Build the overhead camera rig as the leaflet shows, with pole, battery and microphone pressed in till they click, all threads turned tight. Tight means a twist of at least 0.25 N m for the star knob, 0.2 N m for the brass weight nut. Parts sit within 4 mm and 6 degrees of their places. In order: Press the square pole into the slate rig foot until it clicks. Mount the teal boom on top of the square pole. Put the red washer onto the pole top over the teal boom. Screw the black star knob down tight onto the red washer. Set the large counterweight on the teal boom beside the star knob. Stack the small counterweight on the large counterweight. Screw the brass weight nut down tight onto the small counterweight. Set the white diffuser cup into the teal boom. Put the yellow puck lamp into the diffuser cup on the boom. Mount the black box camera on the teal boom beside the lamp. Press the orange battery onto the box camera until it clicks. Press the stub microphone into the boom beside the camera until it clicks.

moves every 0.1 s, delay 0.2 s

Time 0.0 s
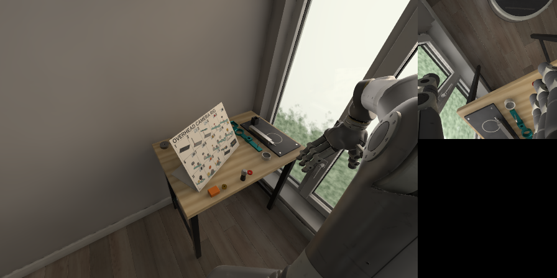C541 R617619357500600500400500505152t500408676i530590678m500590678r470590678e563527278

hold
R500497500
R500491500e500491500
R500484500e500482500
R500478500e500478500
R500474500e499479499
R500476500e500480499
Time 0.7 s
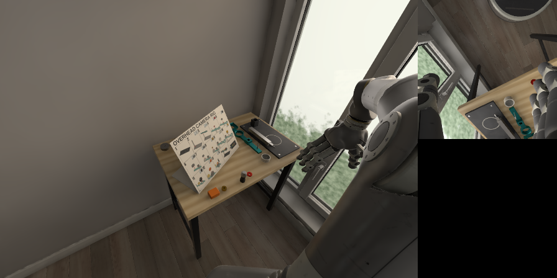C541 R617619357500600500400500505152t500408676i530590678m500590678r470590678e562527278

R500480500e500480500
R500480500e500480500
R500480500e500480500
R500482500e500480500
R500488500e501480501
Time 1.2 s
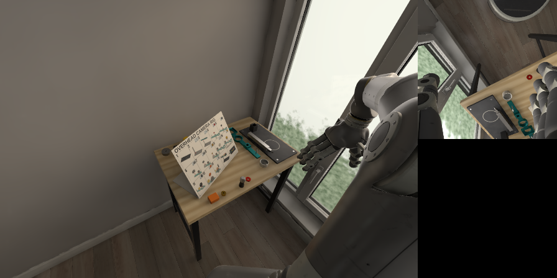C541 R617617357500600500400500505152t500408676i530590678m500590678r470590678e562528277

R500495500
R500499500
hold
hold
hold
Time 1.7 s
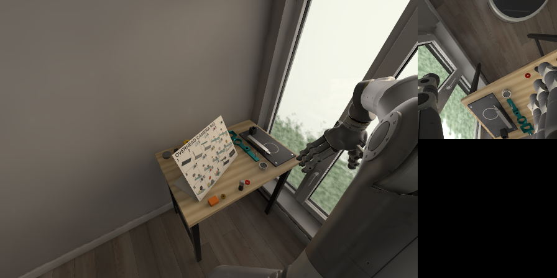C541 R617619357500600500400500505152t500408676i530590678m500590678r470590678e563528278

R490501499500499500500t500504500i500496500m500496500r500496500
R479502499500497500500t500512500i500488500m500488500r500488500
R465504498500494500500
R455506498500493500500t500510499i500490499m500490499r500490499
R447507497500492500500t500508499i500490499m500490499r500490499
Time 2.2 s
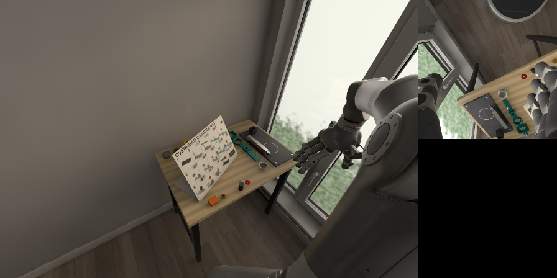C541 R608620356500600500400500500139t500417677i530580679m500580679r470580679e559526274

R444507497500492500500t500507500i500489500m500489500r500489500
R443507497500492500500t500506500i500488500m500488500r500488500
R443507497500491501500t500507500i500488500m500488500r500488500
R443507497500491501500t500507500i500488500m500488500r500488500
R443508497499491501500t500508499i500488500m500488500r500488500
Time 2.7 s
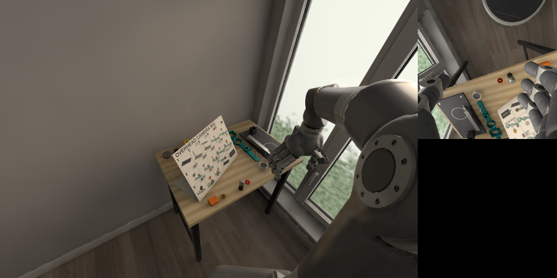C541 R581624354501600500401501486116t500426676i530566678m500566678r470566678e551524266

R443508497499492501500t500509499i500488500m500488500r500488500
R444507497500492501500t500510499i500488500m500488500r500488500
R447507497500492501500t500510500i500488500m500488500r500488500
R451507497500492501500t500511500i500488500m500488500r500488500
R462505498500494501500t500511500i500488500m500488500r500488500
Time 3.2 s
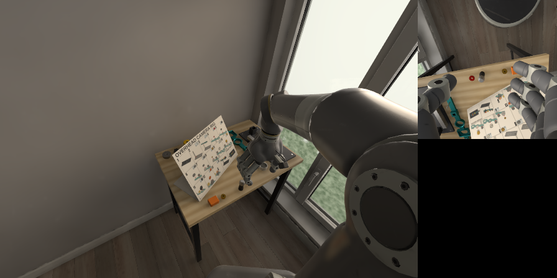C541 R547629352501600500405500469084t500439676i530546678m500546678r470546678e546524261

R475503498500496501500t500511500i500489500m500489500r500489500
R488501499t500512500i500495500m500495500r500495500
Rt500512500i500496500m500496500r500496500
R500500500t500512500
Rt500512500i500498500m500498500r500498500
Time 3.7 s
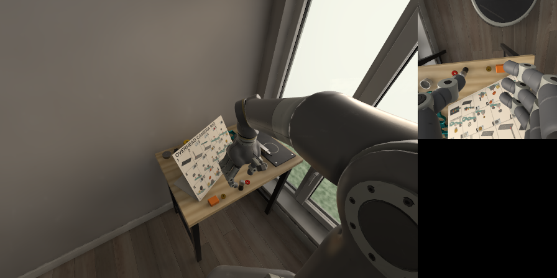C541 R535630351500600500407500463056t500455676i530534678m500534678r470534678e545524260

Rt500510498i500493499m500493499r500493499
Rt500503500i500499500m500499500r500499500
Rt500508498i500496499m500496499r500496499
Rt500501501i500503501m500503501r500503501 B500500495
B501500485
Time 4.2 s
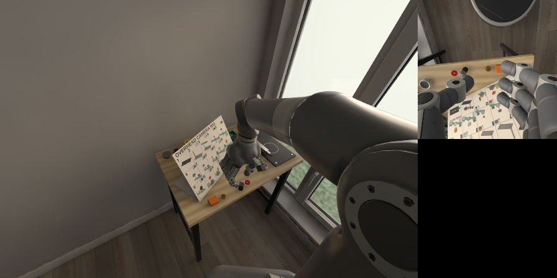C541 R535630351500600500407500463040t500466675i530529678m500529678r470529678e545524260

Rt500498501 B502500474
R501500501i500501500m500501500r500501500 B502500464
B502500454
R501500500 B503500446
B504500439
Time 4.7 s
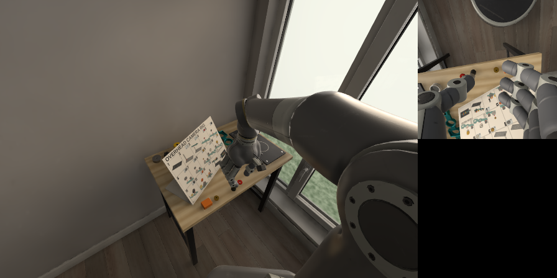C541 R535630351500600500407500463042t500467676i530531678m500531678r470531678e545524261

B504500433
R501500500 B504500428
B505500424
B505500422
B505500421
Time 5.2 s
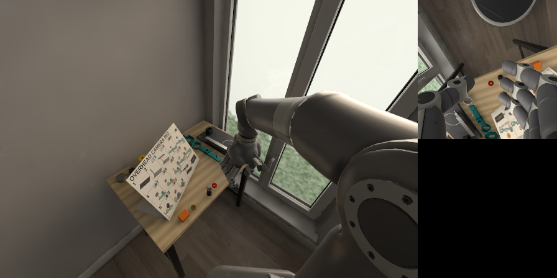C541 R535630351500600500407500463042t500467676i530531678m500531678r470531678e544524260

B504500423
B504500425
B504500429
B504500433
B504500440
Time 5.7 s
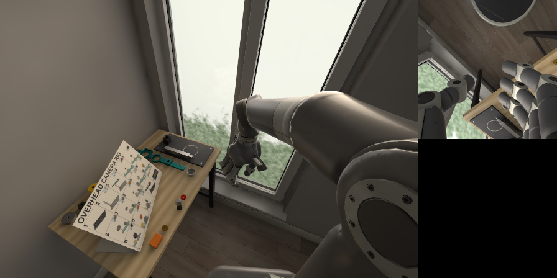C541 R535630351500600500407500463042t500467676i530531678m500531678r470531678e545524261

B503500448
B503500457
B502500465
R499500500 B502500475
B501500486
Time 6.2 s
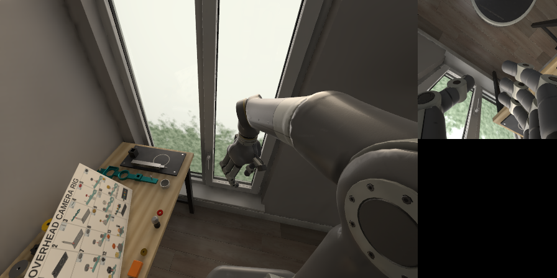C541 R535630351500600500407499463042t500467676i530531678m500531678r470531678e545524261

B502500498
R499500499 B506500510
B514500522
R499500501 B523501534
B531501545
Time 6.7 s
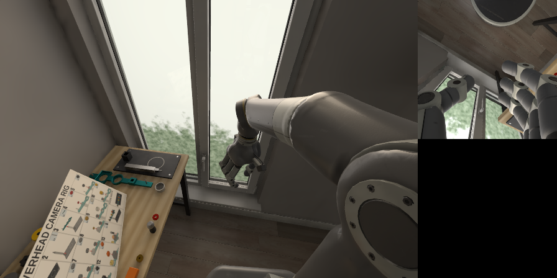C541 R535630351500600500407500463042t500467676i530531678m500531678r470531678e545524261

B538502553
B543502561
R499500501 B547503567
B550503572
B552503574
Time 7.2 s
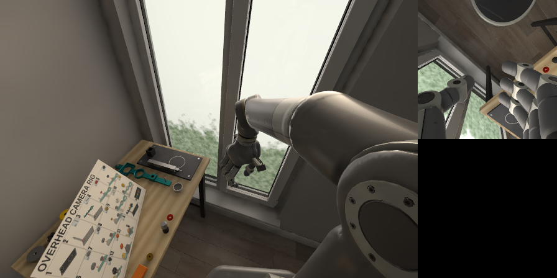C541 R535630351500600500407500463042t500467676i530531678m500531678r470531678e545524258

B552504574
B550504574
B547503567
R500500499 B543503560
B538502554
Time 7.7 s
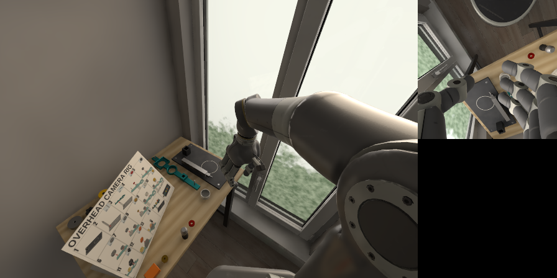C541 R534630351500600500407500463042t500467676i530531678m500531678r470531678e545524260

B531502544
B523501533
B515501522
B507501510
R501500499
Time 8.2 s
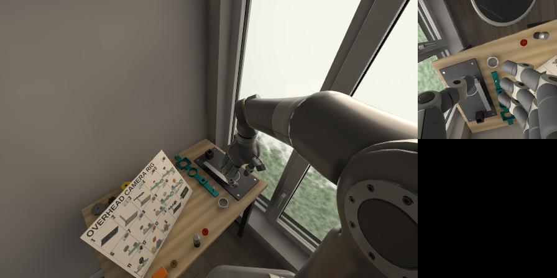C541 R534630351500600500407500463042t500467676i530531678m500531678r470531678e545524260

hold
hold
hold
hold
hold
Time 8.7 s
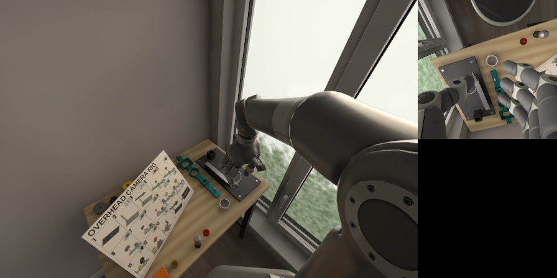C541 R535631351500600500407500463042t500467676i530531678m500531678r470531678e545524260

R498505507500499500500 B500500500
R495512516500497500500
R493519526500495500500
R490524533500493500500
R488529539501492500500
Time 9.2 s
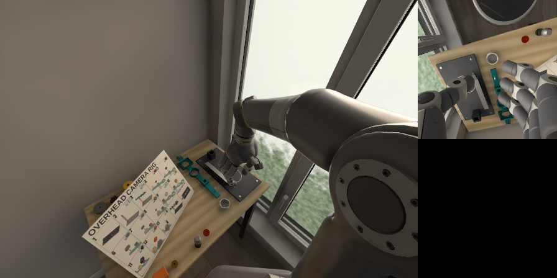C541 R533634356500600500408500460042t500467676i530531678m500531678r470531678e546524265

R488532543501492500500
R488533543501491500500
R487533543501491500500
R487534542501492500500
R488535541501492500500
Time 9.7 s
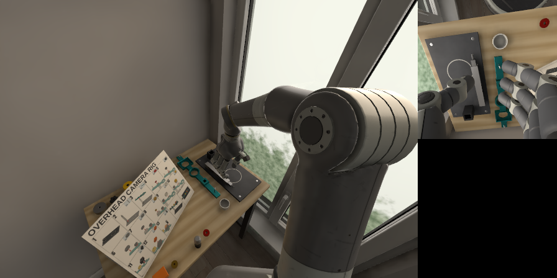C541 R526653380500600499417500445042t500467676i530531678m500531678r470531678e550534299

R489537539502492501500
R489539537502493501500
R492540531501494500500
R494539523501495500500
R496532513
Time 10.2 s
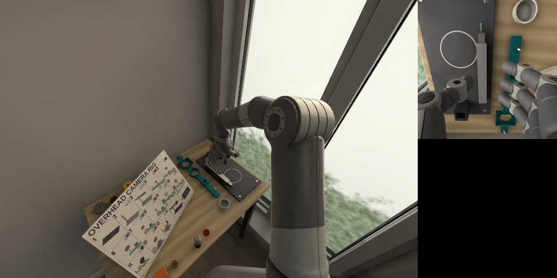C541 R519674400500600499425499434042t500467676i530531678m500531678r470531678e549551323

R498523505502499500500
R500511501
R500503500
R501500500
hold
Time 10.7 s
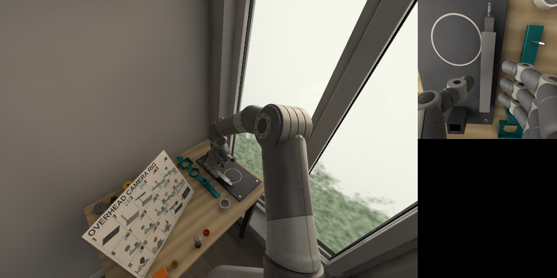C541 R518684404500600500427500432042t500467676i530531678m500531678r470531678e548558329

hold
hold
R500508500
R500517500
R500522500
R501521499
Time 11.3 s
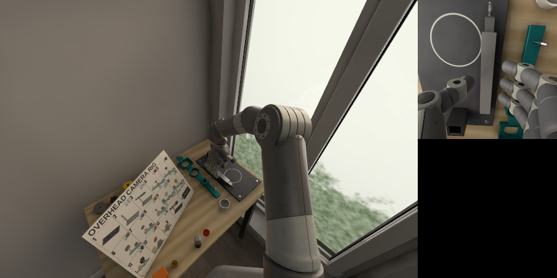C541 R518688404500600500427500432042t500467676i530531678m500531678r470531678e548559331

R501518499
R500513500
hold
R500501500
hold
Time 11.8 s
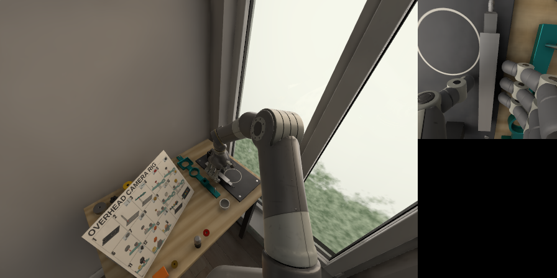C541 R518696404500600500427500432042t500467676i530531678m500531678r470531678e547563334

R500500500
Rt500504500i500495500m500495500r500495500
hold
Rt500505500i500495500m500495500r500495500
Rt500504500i500494500m500494500r500494500
Rt500504500i500495500m500495500r500495500
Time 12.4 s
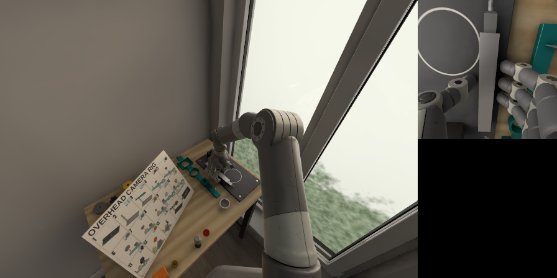C541 R518696404500600500427500432034t500470676i530527678m500527678r470527678e547564334

Rt500504500i500495500m500495500r500495500
Rt500504500i500494500m500494500r500494500
Rt500504500i500495500m500495500r500495500
Rt500501501i500494500m500494500r500494500
Rt500507497i500496498m500496498r500496498
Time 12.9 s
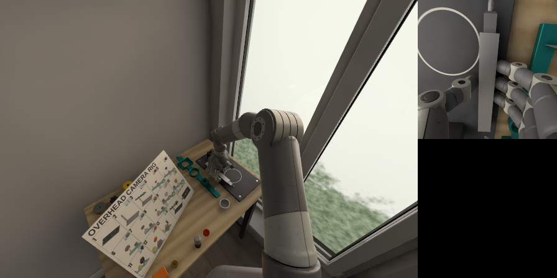C541 R518696404500600500427500432023t500474676i530520679m500520679r470520679e547563334

Rt500524490i500489495m500489495r500489495
Rt500538480i500482491m500482491r500482491
Rt500540478i500479491m500479491r500479491
Rt500539478i500478491m500478491r500478491
hold
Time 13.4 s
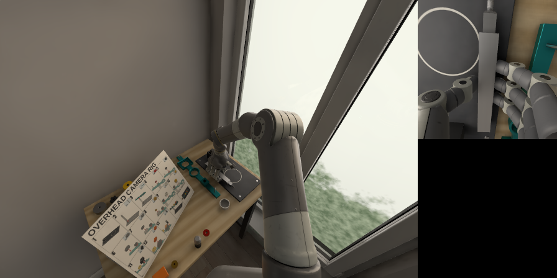C541 R519697404500600500427500432019t500477675i530519678m500519678r470519678e547564334

Rt500538479
hold
R500498500
hold
hold
hold
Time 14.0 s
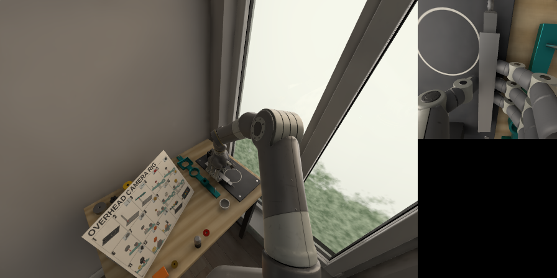C541 R518696404500600500427500432018t500477674i530519678m500519678r470519678e547563334

R500490500500501501500
R500478500500503501500
R500463503500508500500
R499454506499515499500
R497455509499523499500
R497463511499528500500
